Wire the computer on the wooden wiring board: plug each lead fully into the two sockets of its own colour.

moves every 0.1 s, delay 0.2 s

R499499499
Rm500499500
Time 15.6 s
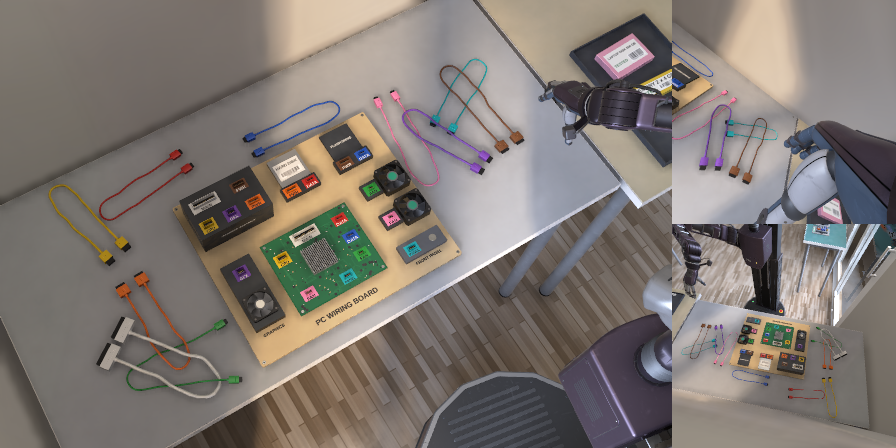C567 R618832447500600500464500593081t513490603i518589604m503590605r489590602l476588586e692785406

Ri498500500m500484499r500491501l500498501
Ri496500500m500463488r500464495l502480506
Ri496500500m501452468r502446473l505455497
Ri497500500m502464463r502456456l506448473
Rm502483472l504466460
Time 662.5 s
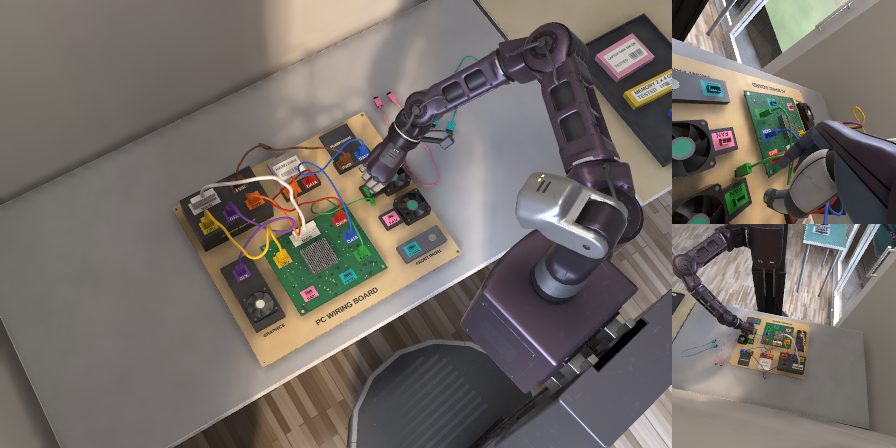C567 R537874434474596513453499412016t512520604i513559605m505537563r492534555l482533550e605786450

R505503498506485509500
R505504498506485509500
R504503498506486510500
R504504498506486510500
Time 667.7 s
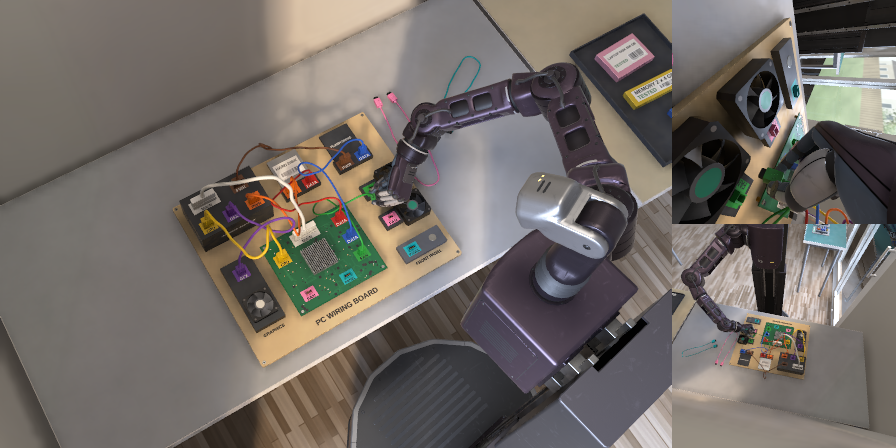C567 R537885430428569494519512403003t513527604i513548605m506538554r492534548l482534543e614810446

R499493502499518505500
R500494501499522505500
R500495500499524506500
R499496501498525506500r500501499
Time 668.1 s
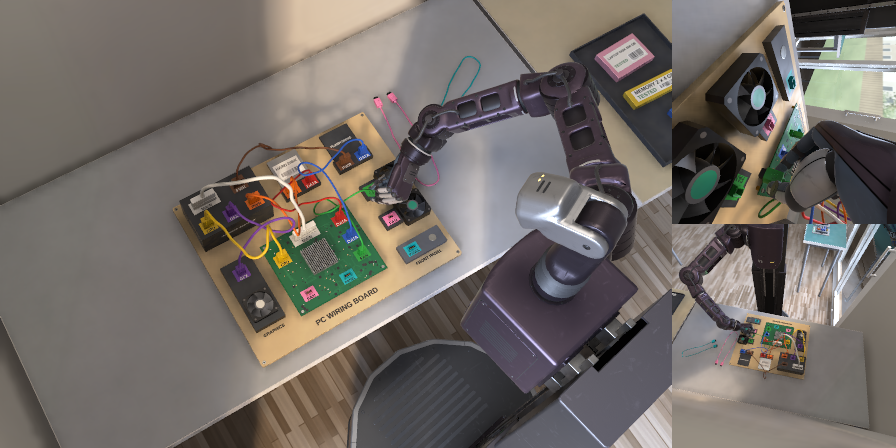C567 R536883431425566505504512401003t513527604i513548605m506538553r491535547l482535543e619810446

R498497501498525506500
R498498501499525506500
R498498502499524506500
R498498502499525506500
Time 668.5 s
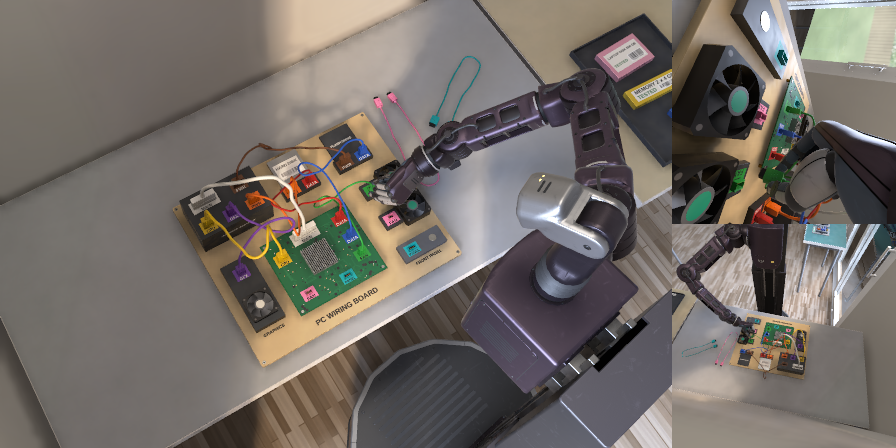C567 R536881433427561530468508406003t513527604i513548605m506538553r491536547l482535542e628812444

R498499502499525506500
R498499503499525506500
R498500503499523506500
R498501503499521506500
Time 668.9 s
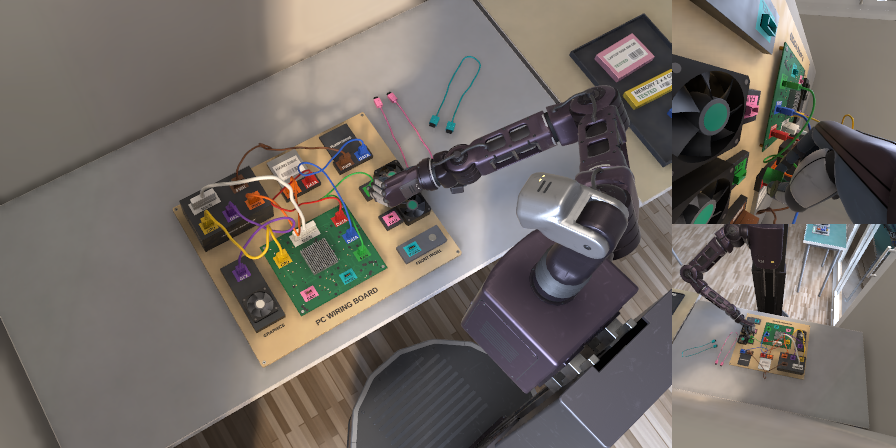C567 R536881435437556554436503423003t513527604i513548605m506538553r491536547l482535542e633820439

R498504503499517505500
R498504502500511503500
R499503501501506501500
hold
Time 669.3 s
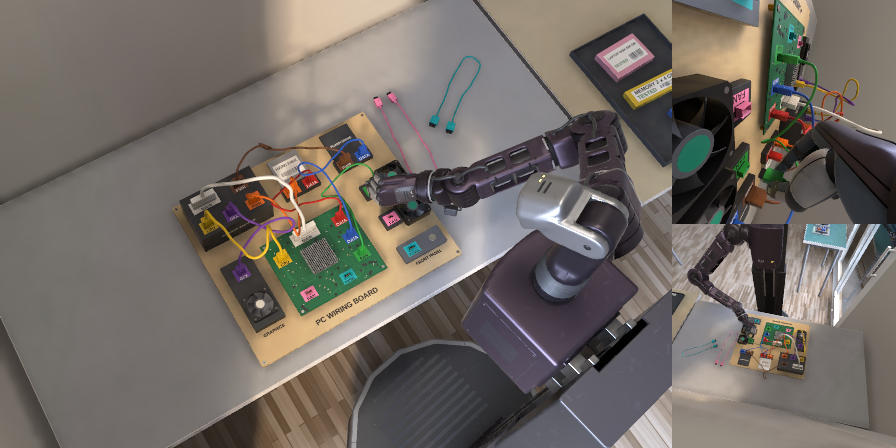C567 R536881437452553570415495447003t513527604i513548605m506538553r491536547l482535542e634830432

hold
hold
R499503498501501500500
R499507498
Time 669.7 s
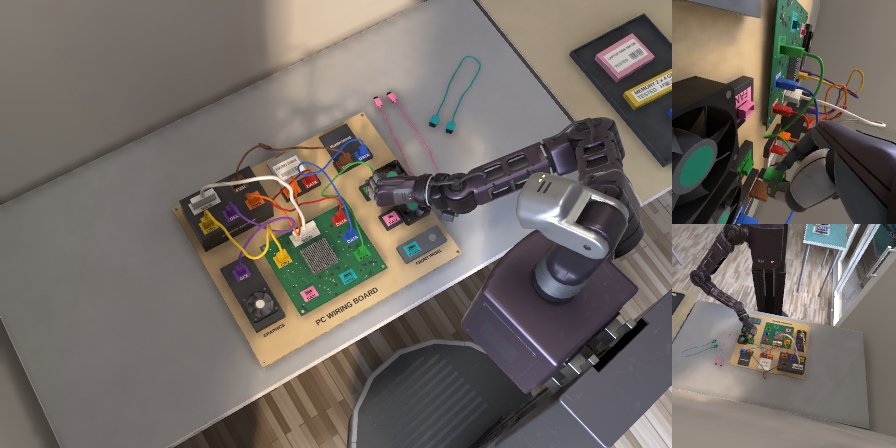C567 R536882438455552572414495450003t513527604i513548605m506538553r491536547l482535542e634831432

R499507498501501500500
R500504499
R500505499
R500506499
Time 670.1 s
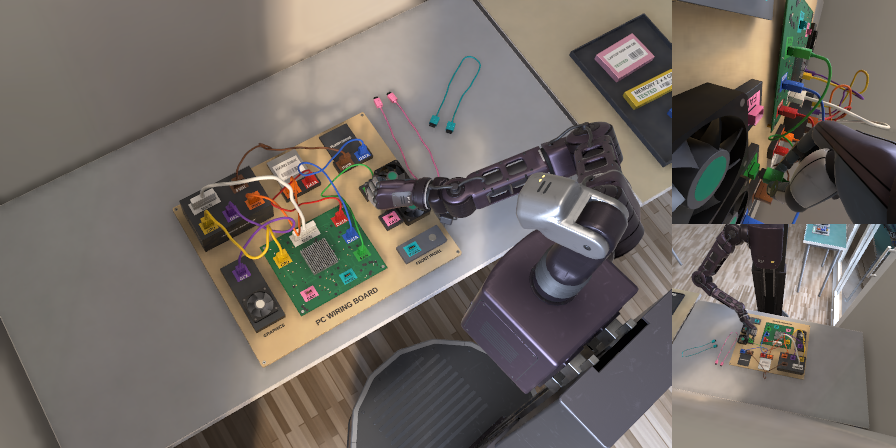C567 R536884437456551574413495451003t513527604i513548605m506538553r491536547l482535542e634833430

R499504499
hold
hold
hold
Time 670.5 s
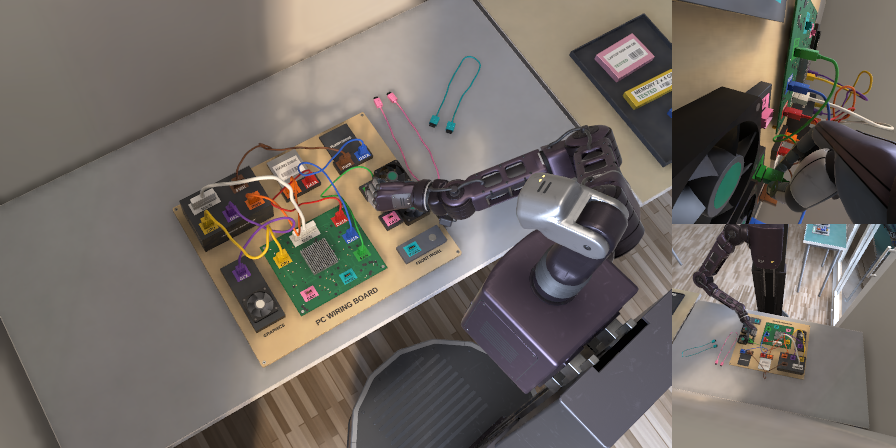C567 R536886437456551574413495451003t513527604i513548605m506538553r491536547l482535542e634834430

R500501500497500501500t504528487i506474486
R501502501494500502500t505532483i507470482
R502503501493500502500t505533483i507469482
R502503501492500502500i507469481
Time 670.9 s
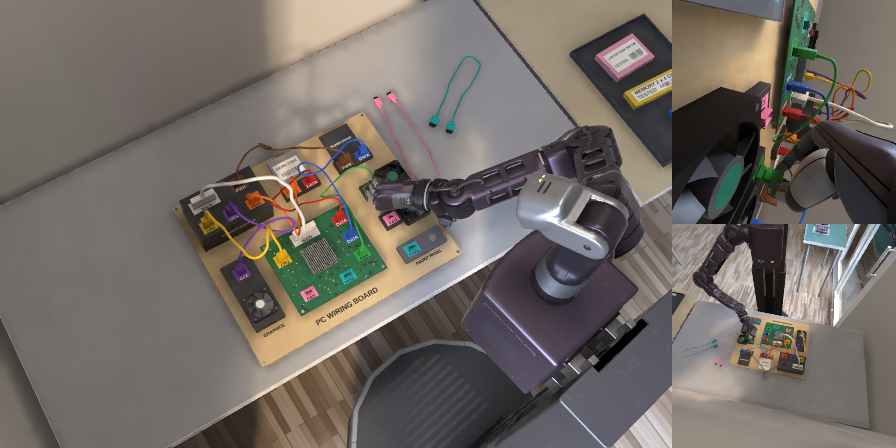C567 R536886437455553571413492451002t512528604i513548605m506538553r491536547l482535542e634834429

R502504501492500503500i507468481
R502505501492499503500
R502505501492499502500
R502506502492499502500t510530484i508466479
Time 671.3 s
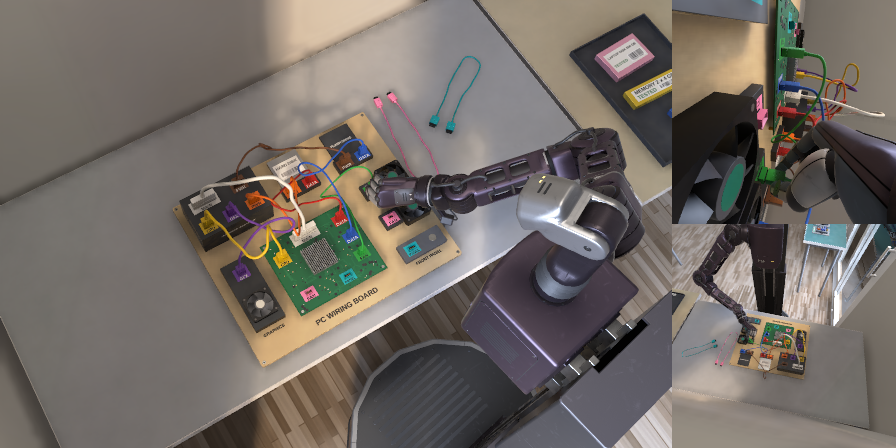C567 R536887437452558566414484452001t509530603i513549606m506538553r491536547l482535542e636834429

R502507503493499502500
R502507502493499502500t511528485i508466480e504505497
Re502503499
hold
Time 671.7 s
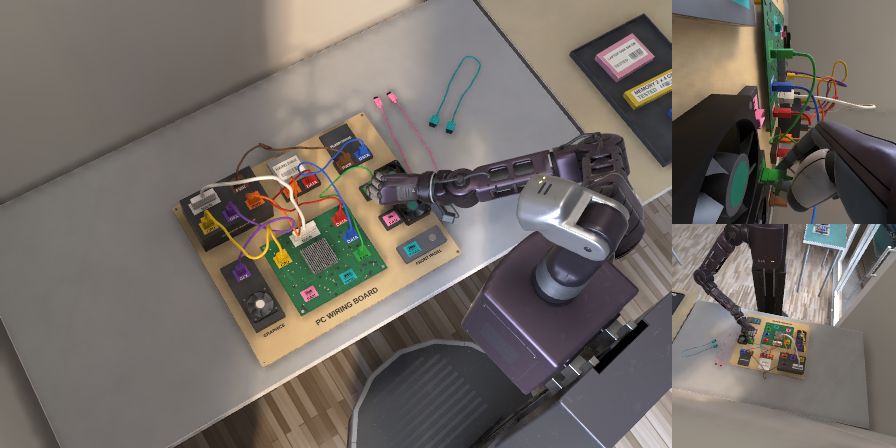C567 R536887438448562559416475452000t508531603i513550606m506538553r491536547l482535542e638835427

hold
R501507501499500499500
R501508501499500500500
R500504499504501497500
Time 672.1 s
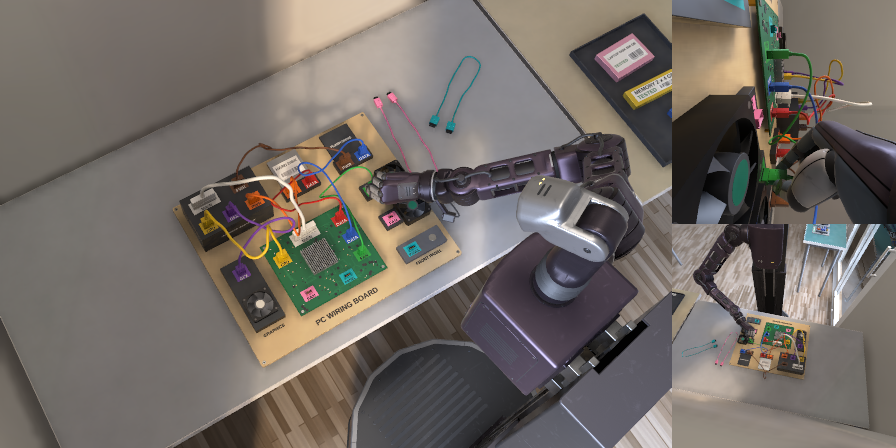C567 R536887438448563557416473453000t508532602i513551606m506538553r491536547l482535542e638836427

R498500498510501493500t512527486
R497498498513501491500t508528485i508465479
R498496497512501492500
R499497497508501495500
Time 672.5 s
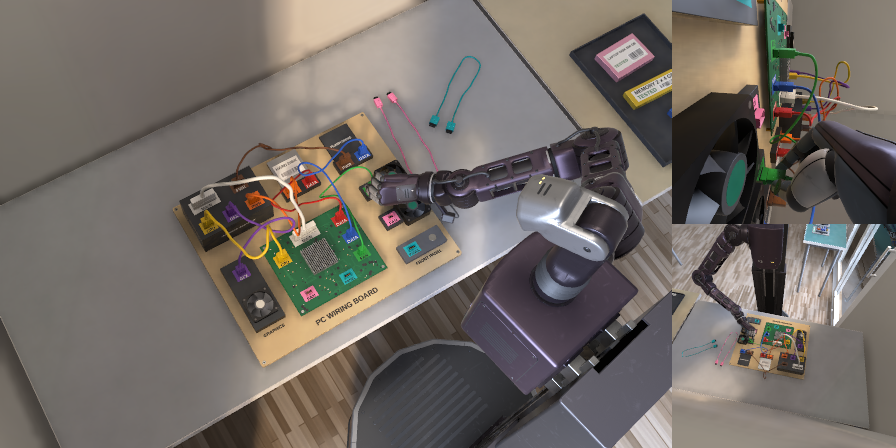C567 R536887438451560563415481451001t510530603i513550606m506538553r491536547l482535542e637834429

Rt505531483i507467480
R500497498
hold
R500499499
hold
